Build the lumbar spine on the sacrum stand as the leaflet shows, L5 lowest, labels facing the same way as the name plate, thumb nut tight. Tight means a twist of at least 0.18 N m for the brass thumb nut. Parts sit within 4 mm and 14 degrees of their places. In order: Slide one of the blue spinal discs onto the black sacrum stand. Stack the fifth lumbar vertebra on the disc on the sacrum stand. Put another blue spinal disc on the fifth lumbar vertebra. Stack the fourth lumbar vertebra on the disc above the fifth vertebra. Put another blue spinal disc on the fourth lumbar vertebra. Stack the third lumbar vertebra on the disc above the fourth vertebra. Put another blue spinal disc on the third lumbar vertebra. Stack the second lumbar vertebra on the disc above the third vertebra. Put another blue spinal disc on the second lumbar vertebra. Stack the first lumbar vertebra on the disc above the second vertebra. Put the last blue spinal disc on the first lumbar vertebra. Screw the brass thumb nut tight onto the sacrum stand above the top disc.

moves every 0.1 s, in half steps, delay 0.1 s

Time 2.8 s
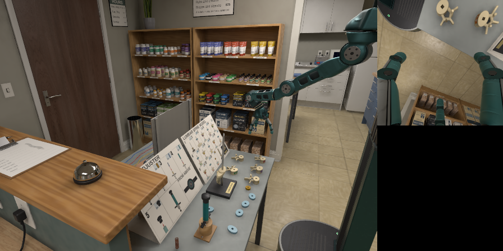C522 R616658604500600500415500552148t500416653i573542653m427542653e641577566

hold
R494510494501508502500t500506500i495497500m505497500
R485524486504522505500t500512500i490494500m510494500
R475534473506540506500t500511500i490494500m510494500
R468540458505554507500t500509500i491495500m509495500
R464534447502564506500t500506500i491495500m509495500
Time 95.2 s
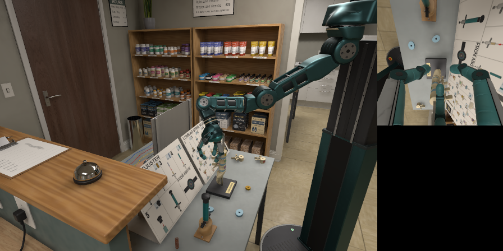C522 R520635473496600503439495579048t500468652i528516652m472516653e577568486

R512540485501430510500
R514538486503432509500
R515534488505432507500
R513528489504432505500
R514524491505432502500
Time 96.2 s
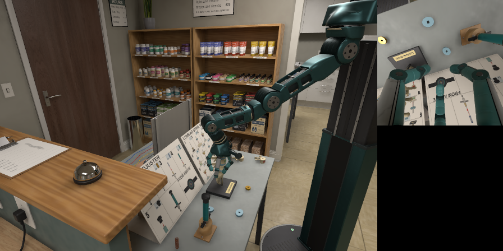C522 R527650467488599496408488462048t500468652i528516652m472516653e579569473

R504506494507432495500
R500504494507432495500
R497502492505432496500
R495504493505432496500
R493504492505430496500
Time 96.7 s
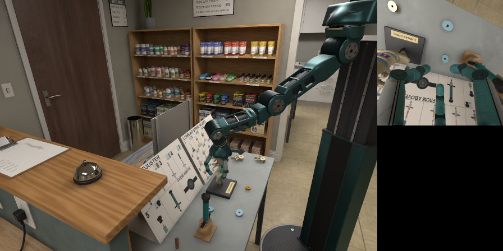C522 R527651466494600495447493416048t500468652i528516652m472516653e582572469

R490502491505432496500
R488502491505432496500
R486502490504432499500
R487504492504432499500
R485502493502432499500
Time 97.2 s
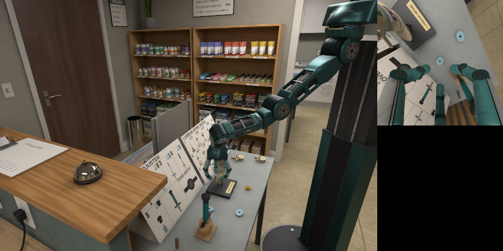C522 R525652464499600497500497400048t500468652i528516652m472516653e585575467

R484500491502432499500
R482500492500430500500
R481502490500430500500
R482502492501432502500
R482500492501434502500
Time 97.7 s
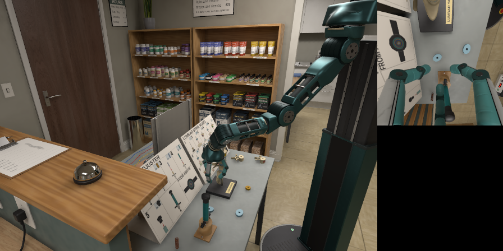C522 R520652461502600499563498422048t500468652i528516652m472516653e592583468

R485500493501442502500
R487500494499454503500
R492502496499468503500
R495500498499480503500
hold
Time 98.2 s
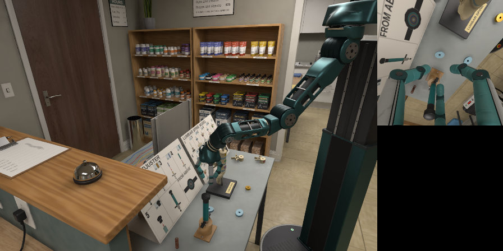C522 R517652460500600500589500455048t500468652i528516652m472516653e595586471

R500500500500498500500
hold
hold
hold
R500506500e500508500
R500520500e500520500
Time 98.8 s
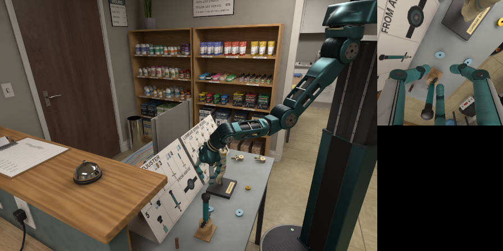C522 R516653460500600500590500457048t500468652i528516652m472516653e595587471

R500534500e500536500
R500544500e500544500
R500554500e500546500
R500558500e498542501
R500550500e500542500
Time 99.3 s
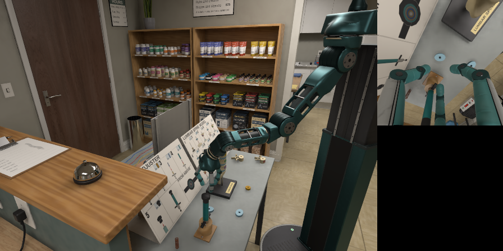C522 R517665460500600500590500457048t500468652i528516652m472516653e595597471

R500540500e500544500
R500542500e502546499
R500544500e500546500
R500544500e500546500
R500546500e500546500
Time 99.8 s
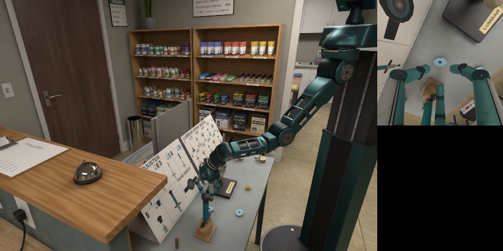C522 R516675460500600500590500457048t500468652i528516652m472516653e595606471

R500546500e500546500
R500546500e500546500
R500538500e502546499
R500528500e503544501
R500514500
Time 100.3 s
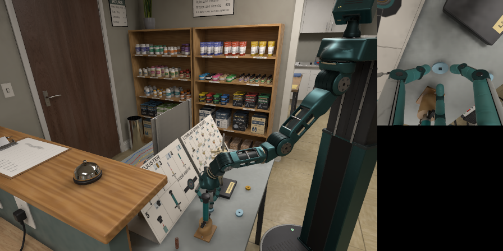C522 R516686460500600500590500457048t500468652i528516652m472516653e595618471

hold
hold
hold
hold
R500514500
